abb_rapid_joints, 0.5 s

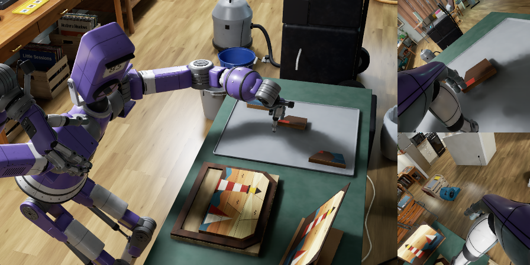R joints 70 123 17 88 117 -96 96, 325 -425 503, 62 53 -57, 40 -85 -35, 96, tips 15 -12 123, 21 106 124, 4 106 125, -13 107 122. L joints 119 39 -81 67 49 -108 106, 628 367 65, 0 2 -100, -7 -100 -2, 66, tips 15 -6 125, 24 -87 125, 6 -87 125, -10 -41 66. Torso joints 351. Base. Camera 843 -1163 1151, -26 76 -59, 95 29 -4
T_ROB_R: MoveAbsJ [70.0,122.7,16.8,88.2,117.3,-96.1,96.3], vmax, fine, tool0;
T_ROB_R: g_MoveTo 96.0;
T_ROB_R: Set_thumb [14.9,-12.0,123.1];
T_ROB_R: Set_index [21.1,105.7,124.2];
T_ROB_R: Set_middle [3.9,106.3,125.3];
T_ROB_R: Set_ring [-12.6,106.7,121.6];
T_ROB_L: MoveAbsJ [118.5,39.3,-81.1,66.9,48.6,-108.4,105.5], vmax, fine, tool0;
T_ROB_L: g_MoveTo 66.5;
T_ROB_L: Set_thumb [15.5,-6.0,124.5];
T_ROB_L: Set_index [23.7,-87.5,125.5];
T_ROB_L: Set_middle [6.1,-87.5,125.3];
T_ROB_L: Set_ring [-9.9,-40.6,66.0];
Set_torso [350.9];
Set_base [0.0,0.0,0.0];

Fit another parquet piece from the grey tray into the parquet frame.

T_ROB_R: MoveAbsJ [69.9,122.7,16.7,88.1,117.3,-96.0,96.3], vmax, fine, tool0;
T_ROB_L: MoveAbsJ [118.5,39.2,-81.1,66.8,48.6,-108.4,105.5], vmax, fine, tool0;
T_ROB_L: Set_thumb [15.8,-6.6,124.5];
T_ROB_L: Set_index [23.7,-87.6,125.5];
T_ROB_L: Set_middle [6.0,-87.0,125.3];
T_ROB_L: Set_ring [-9.9,-40.6,66.1];
Set_base [34.0,54.4,-0.1];
